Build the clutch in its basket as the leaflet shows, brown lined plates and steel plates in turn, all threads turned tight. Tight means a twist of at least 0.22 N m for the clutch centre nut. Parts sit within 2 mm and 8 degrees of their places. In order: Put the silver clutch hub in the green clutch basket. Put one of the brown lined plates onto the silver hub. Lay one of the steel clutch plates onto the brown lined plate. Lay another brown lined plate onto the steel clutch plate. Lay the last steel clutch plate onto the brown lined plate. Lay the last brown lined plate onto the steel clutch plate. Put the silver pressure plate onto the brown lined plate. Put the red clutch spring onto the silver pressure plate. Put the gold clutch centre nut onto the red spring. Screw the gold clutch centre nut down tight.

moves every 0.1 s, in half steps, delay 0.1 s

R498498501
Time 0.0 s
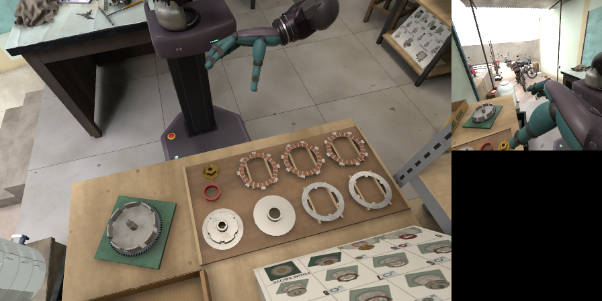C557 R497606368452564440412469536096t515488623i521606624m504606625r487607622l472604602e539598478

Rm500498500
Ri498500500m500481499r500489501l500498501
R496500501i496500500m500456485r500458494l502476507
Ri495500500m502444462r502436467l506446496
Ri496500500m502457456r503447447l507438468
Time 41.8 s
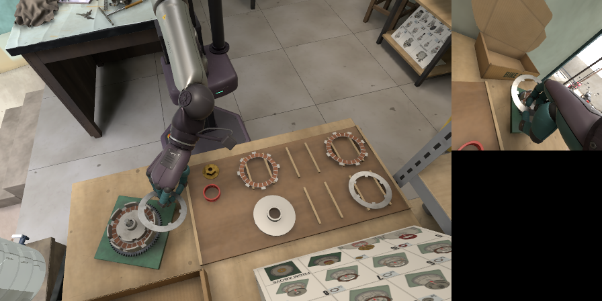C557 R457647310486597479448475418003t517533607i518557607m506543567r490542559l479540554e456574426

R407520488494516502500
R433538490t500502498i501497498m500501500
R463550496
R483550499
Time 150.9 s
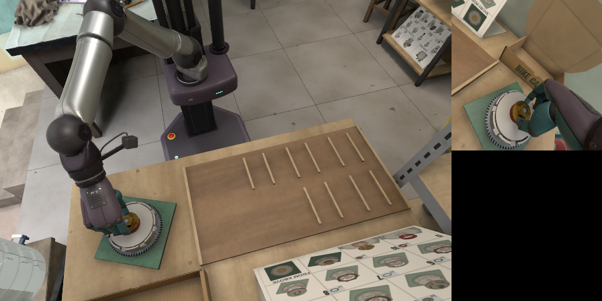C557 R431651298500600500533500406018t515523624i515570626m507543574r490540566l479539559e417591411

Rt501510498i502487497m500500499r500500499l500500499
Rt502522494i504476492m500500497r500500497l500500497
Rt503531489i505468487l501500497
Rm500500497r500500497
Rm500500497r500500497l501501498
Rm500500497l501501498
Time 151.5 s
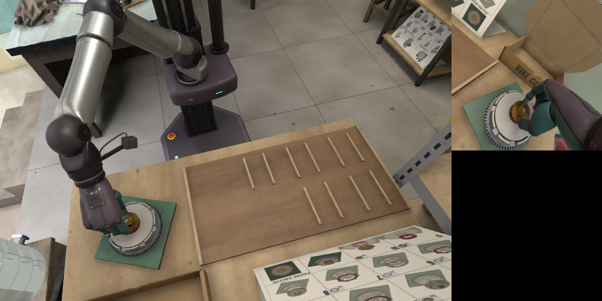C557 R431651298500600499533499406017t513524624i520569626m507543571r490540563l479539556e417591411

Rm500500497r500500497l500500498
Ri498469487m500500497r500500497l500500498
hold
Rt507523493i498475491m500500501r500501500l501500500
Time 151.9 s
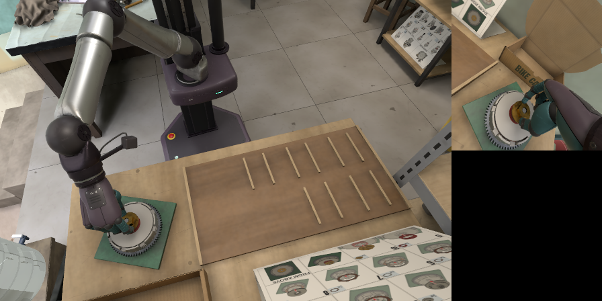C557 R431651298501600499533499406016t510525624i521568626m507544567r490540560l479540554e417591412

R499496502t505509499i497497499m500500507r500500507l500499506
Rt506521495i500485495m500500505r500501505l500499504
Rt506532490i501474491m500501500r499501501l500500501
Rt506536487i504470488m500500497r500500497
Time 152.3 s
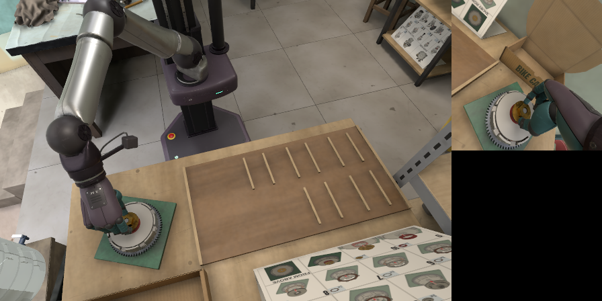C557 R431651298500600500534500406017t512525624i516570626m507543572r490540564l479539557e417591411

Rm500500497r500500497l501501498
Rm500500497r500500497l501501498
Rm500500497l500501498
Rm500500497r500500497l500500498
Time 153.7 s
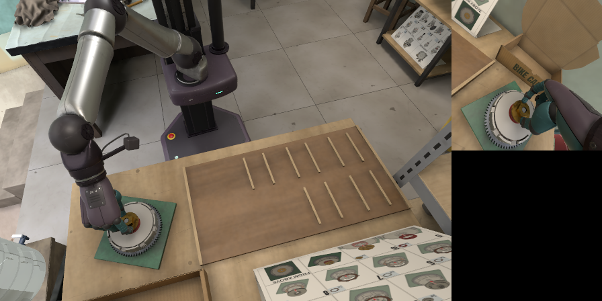C557 R431651298501600499524499403015t508527624i523569626m507545562r490542557l478541552e420589412

R503498503501568502500
R503498503500568500500
R502498501500570500500
R502496501500570500500
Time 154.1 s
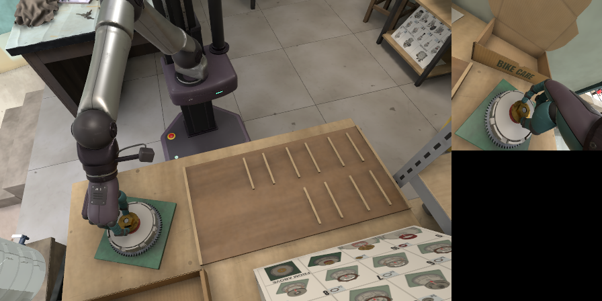C557 R431651298500600500485500401015t508527624i523569626m507545562r490543556l478542551e432583413

R502496501501570502500
R502496501501568502500
R502496501500568500500
R502496501500568500500
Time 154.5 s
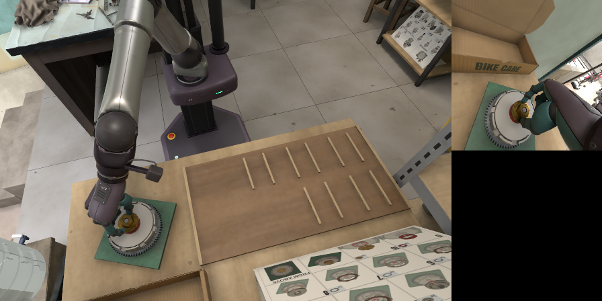C557 R431651298500600500448500415015t508527624i523569626m507545562r490543556l478542551e444582411

R502496501500570500500e540526459
R502496501500570500500
R501496502500570500500
R501496502500564500500
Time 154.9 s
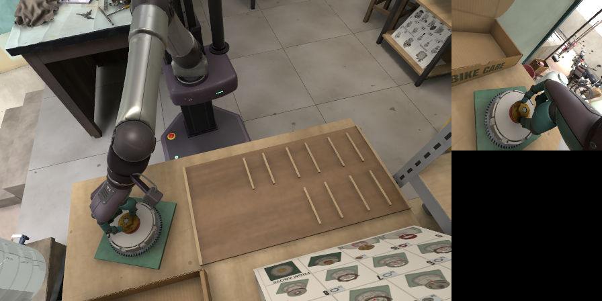C557 R431651298500600500418500442015t508527624i523569626m507545562r490543556l478542551e451586405

R502496501500546500500
hold
hold
hold
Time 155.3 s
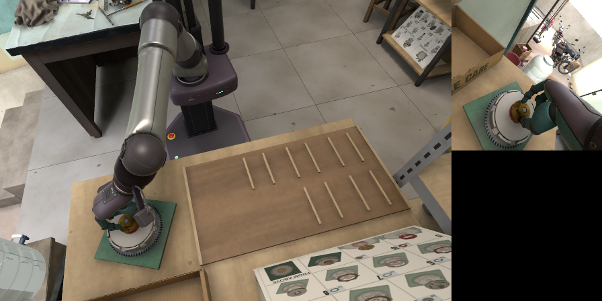C557 R431651298500600500405499468015t507527624i523569626m507545562r490543556l478542551e455591399

hold
Rt510530489i497472489m500500501r500500501l501499501
Rt509516495i496482494m500499505r500498503l500500502
Rt508499500i494498499m500498508r500499505l501497505
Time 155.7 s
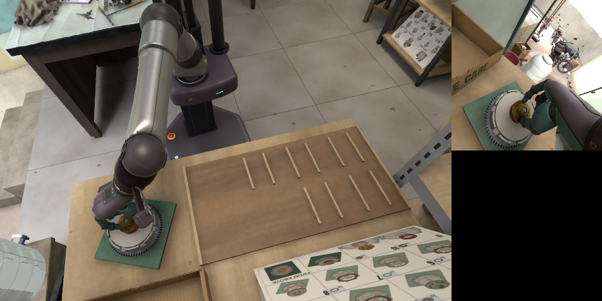C557 R431651298500600500405499469015t508527624i521570626m507545563r490543556l478542551e456591399

Rt507493500i495503499m500500506r500498506l501498507
Rt505490501i496509501m499500506l501498506
R499498502t503491500i497508500m499500505r500500502
Rt500497500i499503500r500500502
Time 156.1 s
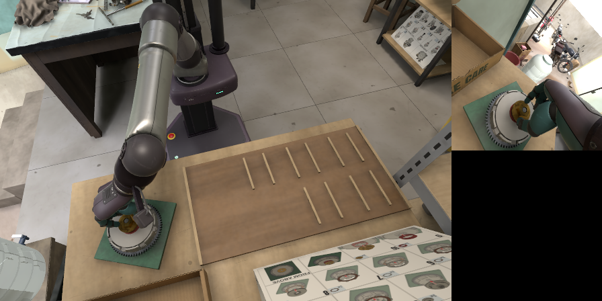C557 R431650298500600499405500469022t516521624i515573625m506544571r490540563l479539558e456591399

Rt499500500i500499500m500500502r500500502l500500501
Rr500500502
Rr500500502
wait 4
R496498501
hold
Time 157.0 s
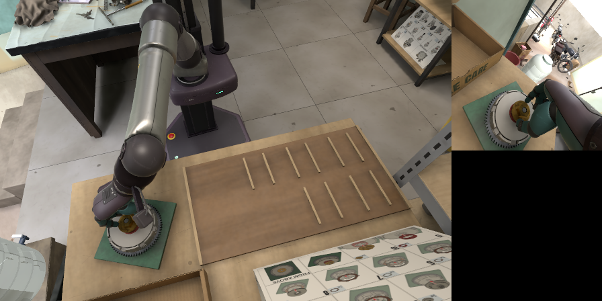C557 R431650298500600500405500469024t515520624i515574625m506543574r490541566l478539559e456591399

hold
hold
hold
R499498502500468500500
R499498502500436500500
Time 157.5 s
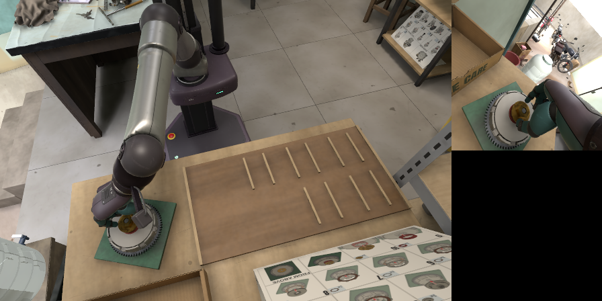C557 R431650298500600500405500469024t515520624i515574625m506543574r490541566l478539559e455591399

R499498504500408500500
R501498504500402500500
R501498502500400500500
R501498502498400501500e419482542
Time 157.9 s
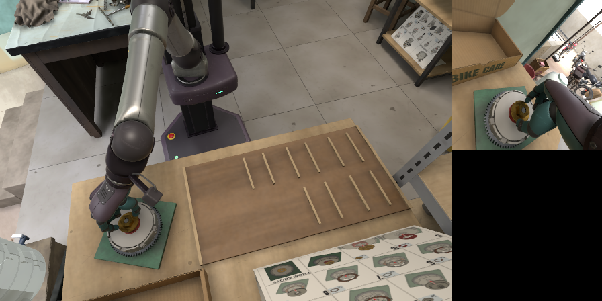C557 R431650298500600500427500432024t515520624i515574625m506543574r490541566l478539559e449584407

R499498502498398499500
R499498502498398499500
R498498501499398498500
R498498501499400498500
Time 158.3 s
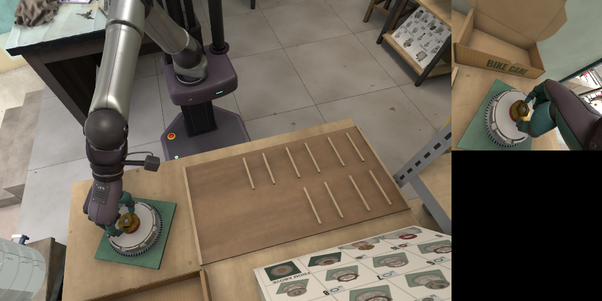C557 R431650299500600501477500403024t515520624i515574625m506543574r490541566l478539559e435583413

R498496501499400498500
R499496502498400499500
R499496502498398499500
R499498502499398498500
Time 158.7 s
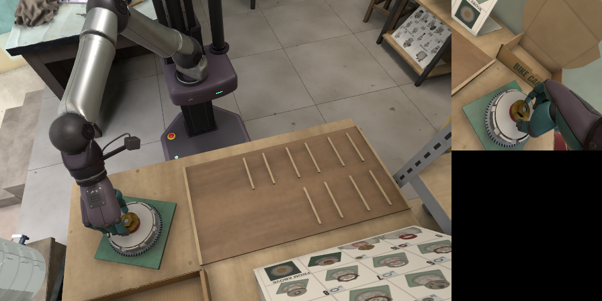C557 R431650298499600500534501406024t515520624i515574625m506543574r490541566l478539559e418591411

R498500501501398498500
R501500502501404498500
R502502501501432498500
R504502501
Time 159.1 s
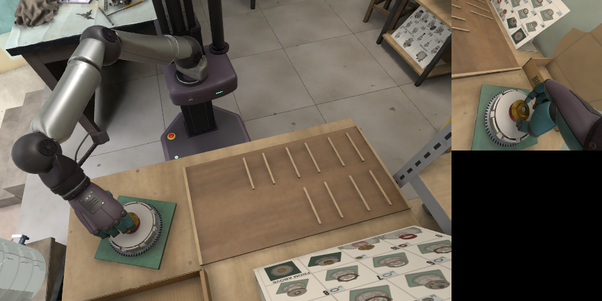C557 R431650298499600500581500441024t515520624i515574625m506543574r490541566l478539559e411606399

hold
R504498501500498500500
hold
Rt500505500i500495500
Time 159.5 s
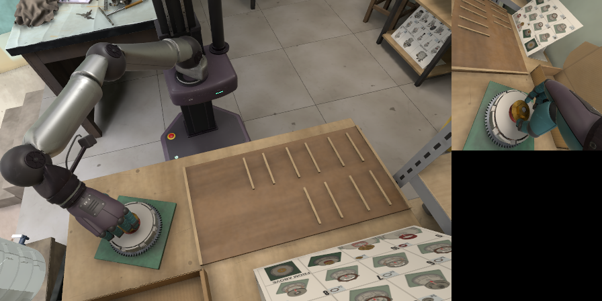C557 R431650298500600500589500454024t515520624i515574625m506543574r490541566l478539559e413612394

hold
Rt500505500i500495500
Rt500504500i500494500
Rt500504500i500494500
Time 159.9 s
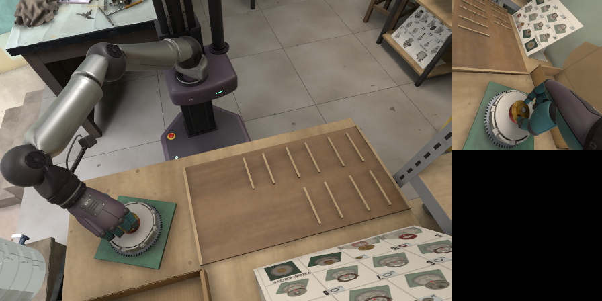C557 R431650298500600500589500454017t515525624i515569626m506543574r490541566l478539559e413612394

Rt500504500i500494500
Rt500499500
Rt501511497i502488496m500500499r500500499l501500499
Rt502523492i504477491m500500497r500500497l501500497
Rt503532488i505470487
Rm500500497r500500497
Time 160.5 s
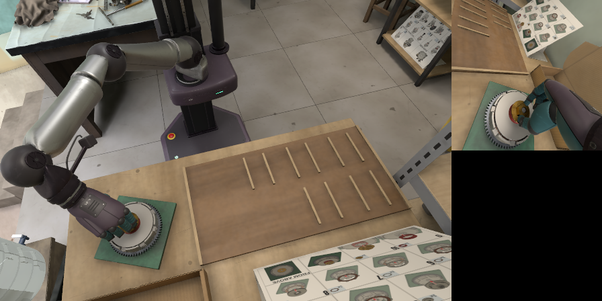C557 R431650298500600500589500454011t515528624i516564625m506544572r490540564l479539558e413612394

Rm500500497r500500497l500500498
Rm500500497l501500498
Ri503470487m500500497r500500497l501501498
Rt505530489m500500497r500501497l500501498
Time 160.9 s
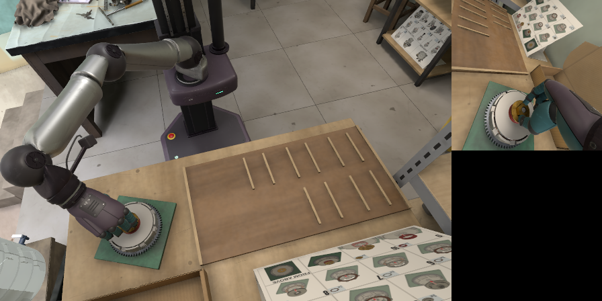C557 R431650298500600500589500454010t514529624i518564625m506544569r490540561l479539555e413612394

hold
Rt506530488i505471487m500500497r500501497l500500498
hold
R501498502500510500500m500500497r500501498l500501498
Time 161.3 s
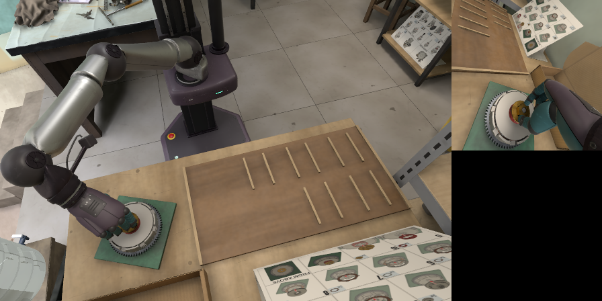C557 R431650298500600500589500455010t515528624i515564625m506544565r490541558l479540553e413612394

R501498502500532500500
R501498502500552500500e478450554
R501498502500564500500m500502499r499501499
R501498502498566501500
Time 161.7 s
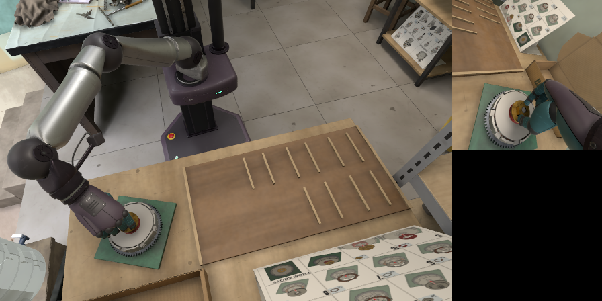C557 R431650298500600500579500438010t516528624i515564625m506544563r490542556l478541551e412607398

R501498502498566501500
R501498502498566501500
R501498502500568500500
R501498502500568500500
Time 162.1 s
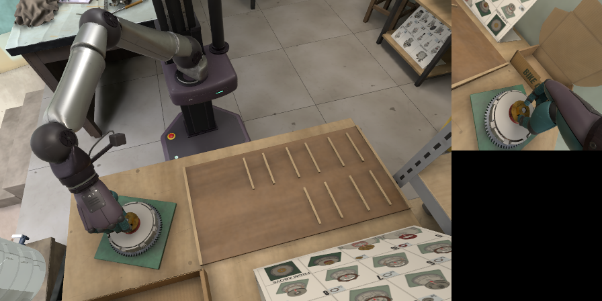C557 R431651298500600500549500413011t516528624i515564625m506545562r490543556l478541551e413597408

R501498502500566500500
R502498501498566501500
R502498501498566501500
R502498501498566501500
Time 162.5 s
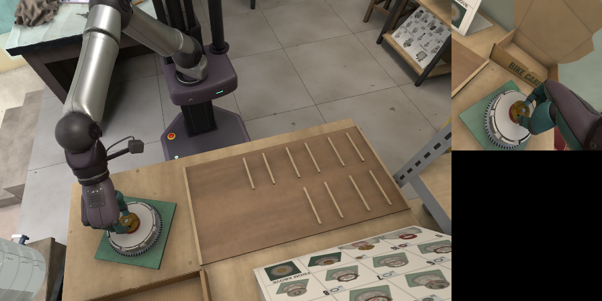C557 R431651298500600500512500401012t515528624i515563625m506545562r490543556l478541551e422588412

R501498502500566500500
R501498502500568500500
R501498502501568502500
R501498502501568502500
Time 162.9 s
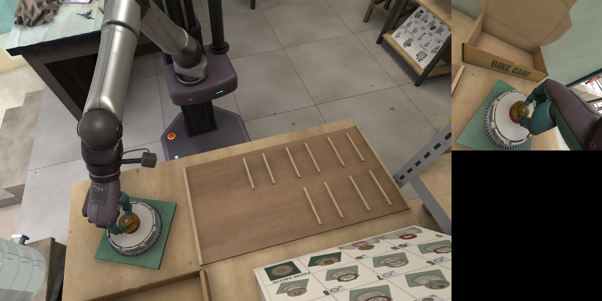C557 R431651298501600500473500404012t514528624i515563625m506545562r490543556l478541551e435583413

R501498502501566502500e556506477
R501498502501568502500
R501498502501568502500
R499498502501568502500
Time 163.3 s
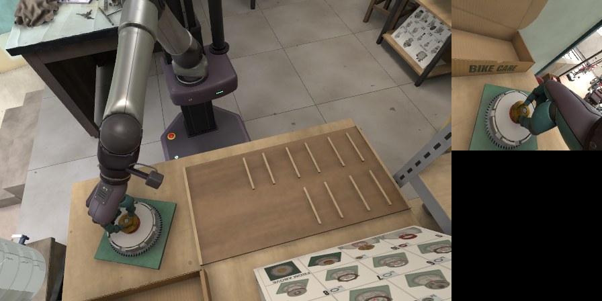C557 R431651298500600500439500421011t512528624i515563625m506545562r490543556l478541551e445583410

R499498502500568500500t509530488i505472488
R499498502500568500500
R499498502500568500500
R501498502501556502500t512531488
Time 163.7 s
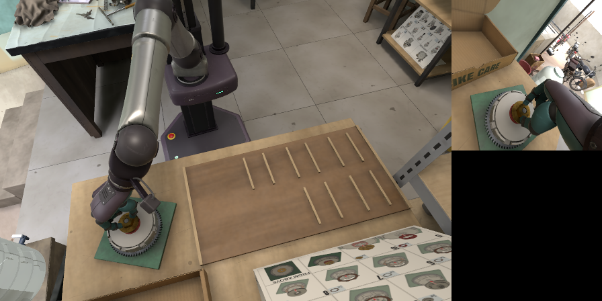C557 R431651298500600500413500451011t510529624i518563625m506546562r490543556l478541551e452587404

hold
Rt515531488i502472487
R499498502500504500500
Rt516531488
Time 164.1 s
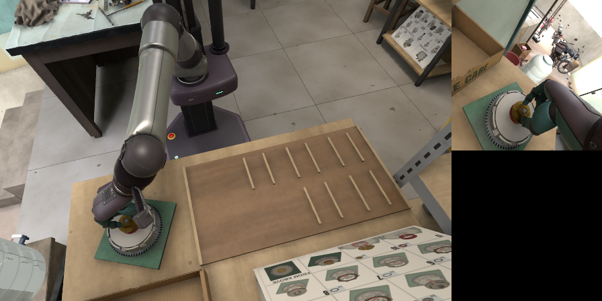C557 R431651298499600500405499468011t509529624i518563625m506546563r490543556l478541551e456591399

hold
Rt509516496i500485495
Rt499500500i500500501
Rt499498500i500502500
R501498502t500496500i501504500
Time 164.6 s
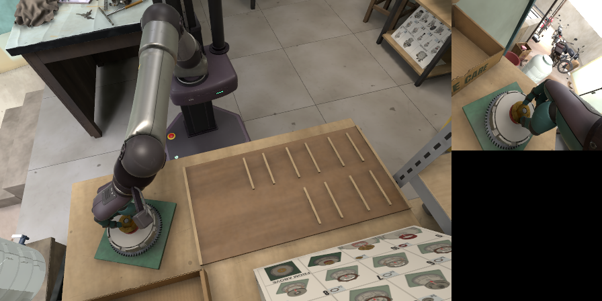C557 R431651298499600500405499469012t509528624i518564626m506546563r490543556l478541551e456591399

Rt503491500i500509500m500499503r500499502l500499502
Rt505492500i498510499m500498507r501497503l500499504
Rt505496500i497506499m500498507r500498506l500499503
Rt504500500m500499507r500499504l501499505
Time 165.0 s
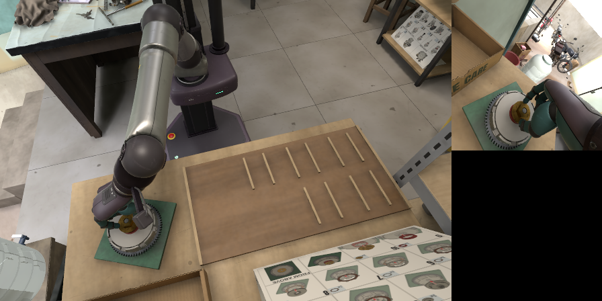C557 R431650298499600500405499469023t510520624i518572626m506544565r490541558l478541553e456592398

Ri498499500m500500505
Rm500500504r500500502l501499504
Rr500500502
Rr500500502
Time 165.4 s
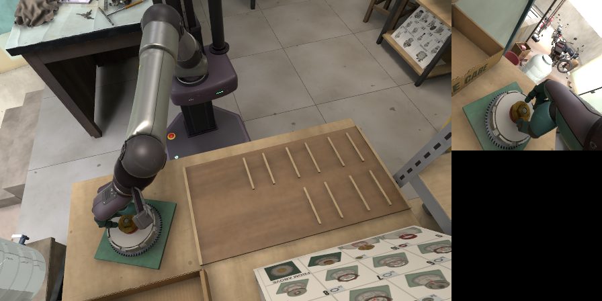C557 R431650298499600500405499469023t514520624i515573625m506543573r490540563l479539558e456592398

Rr500500502
Rr500500502
R499498502500486500500r500500502
R499498502500458500500
R499498502500434500500
R499498502500418500500e451456554
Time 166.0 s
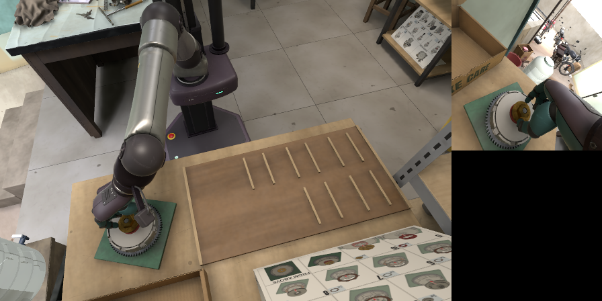C557 R431650298499600500408499462023t514520624i515573625m506543574r490540566l479539559e455590400

R499498502500414500500
R499498502500414500500
R499498502499414498500
R501498502499414498500
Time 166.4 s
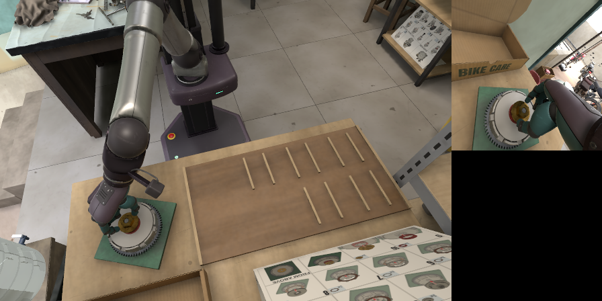C557 R431650298499600500436500423023t514520624i515573625m506543574r490540566l479539559e447583409

R501498502499414498500
R500498500498414499500
R498500501499414498500
R498498501498414499500e399540496
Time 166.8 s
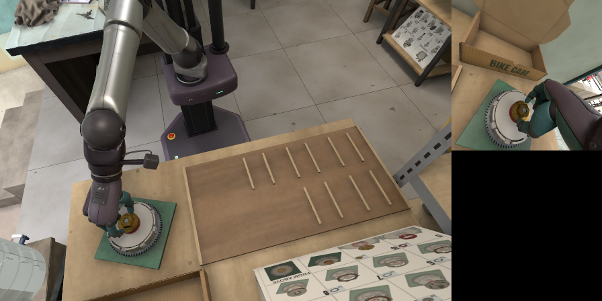C557 R431651298499600501481501402023t514520624i515573625m506543574r490540566l479539559e434583413

R499498502499430498500
R501496502499456498500
R502496499
hold
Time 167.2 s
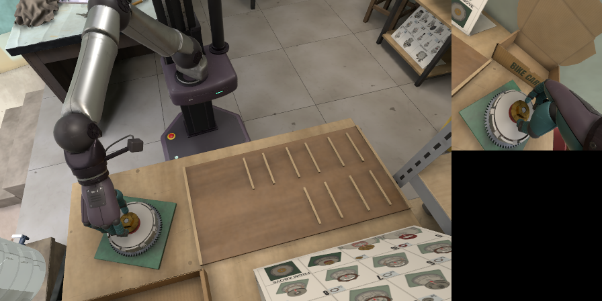C557 R431651298499600500523500403023t514520624i515573625m506543574r490540566l479539559e421589412

R501500502
hold
Rt501504500i500496500
hold
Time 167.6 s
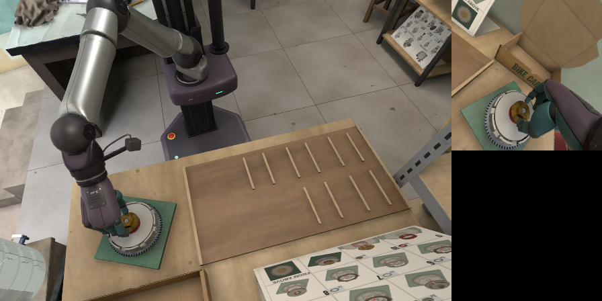C557 R431650298500600500526500403023t514520624i515573625m506543574r490540566l479539559e420589412

hold
Rt500503500i500496500
Rt500503500i500496500
Ri500496500
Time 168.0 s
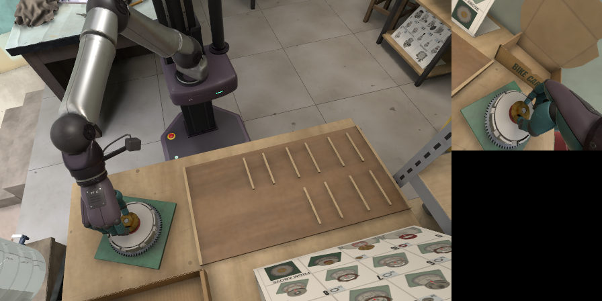C557 R431650298500600500525500403017t515524624i515569625m506543574r490540566l479539559e420589412

Rt500503500i500496500
Rt500499500i500496500
Ri500496500
Rt501506499i501495499
Rt502518495i503484494m500500498r500501498l500500498
Rt503529491i505474489m500500497r500500497
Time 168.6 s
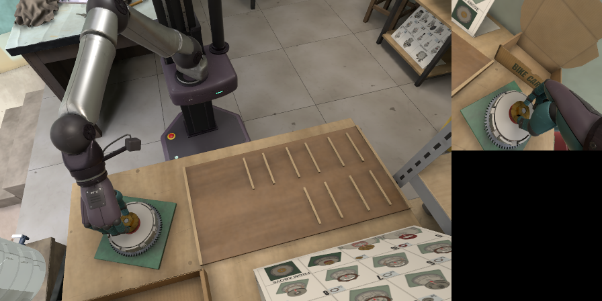C557 R431650298500600500525500403013t515526624i516564625m506543574r490540566l479539559e420589412

Rt503530489i505472487m500500497l501500497
Rm500500497r500500497
Ri495472487m500500497r500500497l501501498
Rt508528489i503473488m500500497l501501498
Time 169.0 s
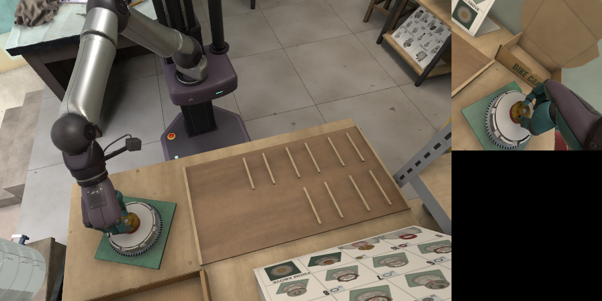C557 R432651298500600500526500403010t511528624i516563625m506543570r490540562l479539556e420589412

Rt511529489m500500497r500500497l500500498
Rm500500497l500500498
R496498501498512501500
R496498501498530501500m500500497r500501497l500501498
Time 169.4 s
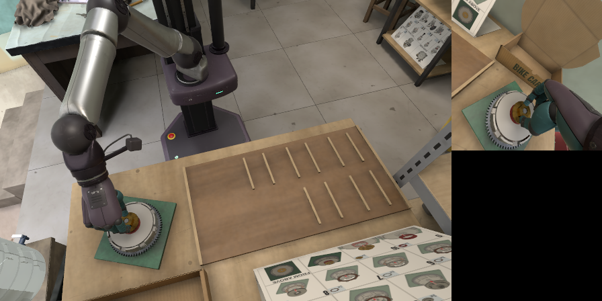C557 R432651298500600500526500403010t511528624i516563625m507543566r490540559l479540554e420589412

R496498501498548501500
R496498501498560501500
R496498501500562500500t511529489i504474489m500501499r500501499l500501499
R496498501500562500500
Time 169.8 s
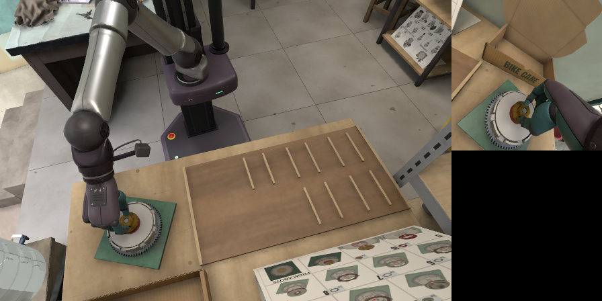C557 R431651298500600500500500400010t511528624i516563625m507543564r490541557l478541552e427585413

R498498501500562500500
R499498502498564501500t513529489i502474488m500501499r499501499
R499498502499564502500
R499498502501564502500t516529489i502474489r499501499
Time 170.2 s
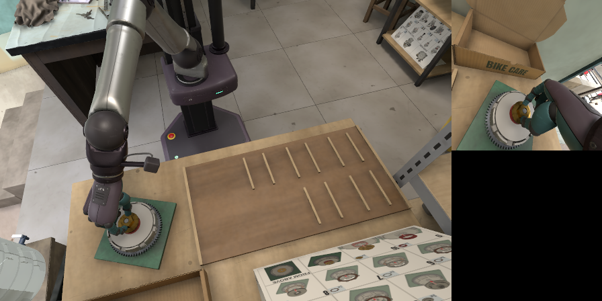C557 R431651298500600500465500406011t509528623i517563625m507545563r490542556l478542551e438582412

R497498503501552502500t516530488i505475490
hold
R499498502498514501500
R499498502500506500500
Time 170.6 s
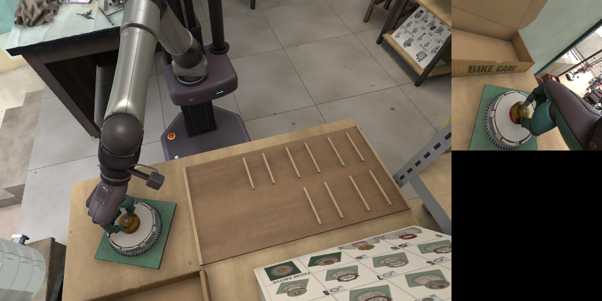C557 R431651298500600500442500419011t510528624i516563625m507545562r489542556l478542551e446583410

hold
Rt516530488r500501500
hold
Rt517530488
hold
R502498501
Rt518531487
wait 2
Rt510516496i501487496
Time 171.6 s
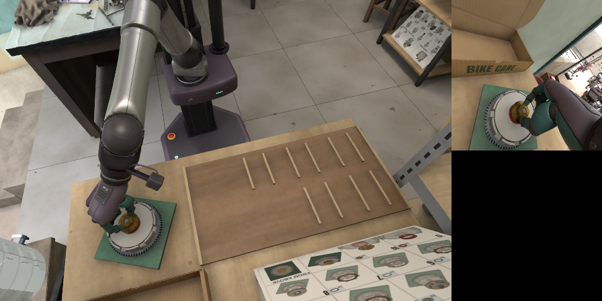C557 R431651298500600500441500419011t511528624i517563625m507545562r490543556l478542551e447583410

Rt499500500i500499500
Rt500498500i500502500
Rt500496500i500504500
Rt503492500i500508500m500499503r500499502l500499501
Rt504493500i499509500m500499506r500500504l500499504
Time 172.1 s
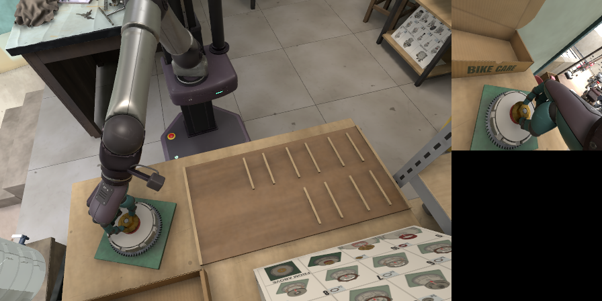C557 R431650298500600500440500420016t510525624i517567625m507545562r490543556l478542551e447583409

Rt504496500i499505500m500500507r500499504l500499503
Ri498502500m500500506r501497504l501499505
Rt501501500m500500506r500498504l501499504
Rr500499504l500500503
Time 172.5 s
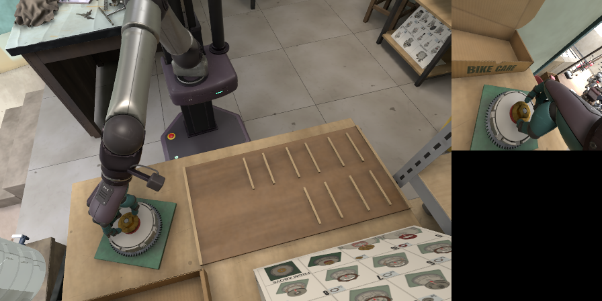C557 R431650298500600500440500420025t514519624i515573625m507544570r490541561l478540556e447583409

Rr500501503l500500502
Rr500500502
Rm500500501r500500502
Rl501500501
R501488502t500489500i500511500
R499470504l501499501
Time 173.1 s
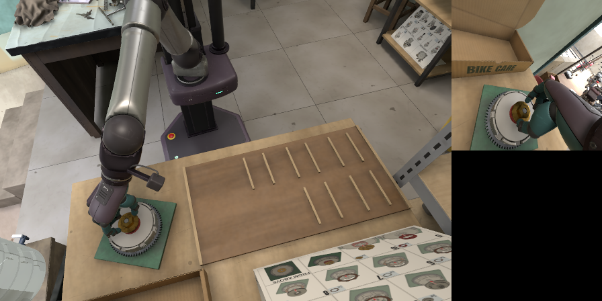C557 R431650298500600500440500420024t515520624i515574625m507544574r490540566l478540559e447583409

R500450513496500495500i500509500
R500436527488502487500
R501432546481504476500e481462572
R501434560477506471500
